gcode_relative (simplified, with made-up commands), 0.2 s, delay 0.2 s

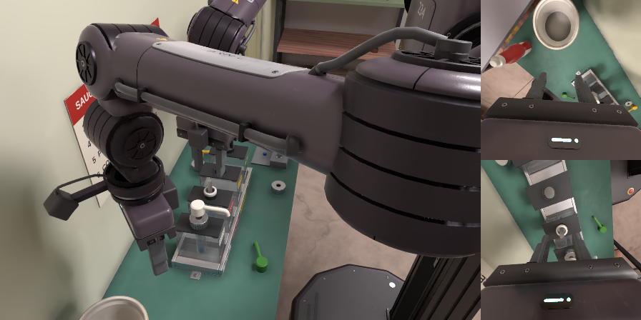R 471 79 923, 0 0 -100, -97 24 0, 41. L 478 350 990, 0 0 -100, 67 -74 0, 51. Base. Camera 285 657 1434, 16 -76 -63, -98 -21 0

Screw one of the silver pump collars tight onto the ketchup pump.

T1 G91 G1 X1.8 Y-38.1 Z-5.3 A0.0 B-0.1 C4.7 S40.8
T2 G91 G1 X-13.0 Y-38.9 Z-11.0 A0.0 B0.1 C5.2 S51.4
